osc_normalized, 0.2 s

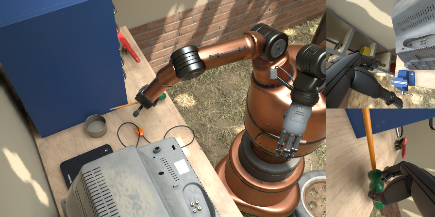R 139 -588 43, -30 28 -91, -68 -73 0, 21, tips 13 21 104, 20 53 105, 5 56 105, -9 36 47. L 489 -76 549, 0 0 -100, -100 0 0, 81, tips 13 10 103, 18 -89 104, 3 -89 105, -11 -90 102. Camera 1044 -200 1384, -53 -20 -82, -33 94 -1

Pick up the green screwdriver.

[0.013, 0.010, -0.065, -0.003, -0.001, -0.032, 0.83, 0.000, 0.000, 0.000, 0.000, 0.000, 0.000, 0.000, 0.000, 0.000, 0.000, 0.000, 0.000, 0.000, 0.000, 0.000, 0.000, 0.000, 0.000, -1.00, 0.000, 0.000, 0.000, 0.000, 0.000, 0.000, 0.000, 0.000, 0.000, 0.000, 0.000, 0.000]
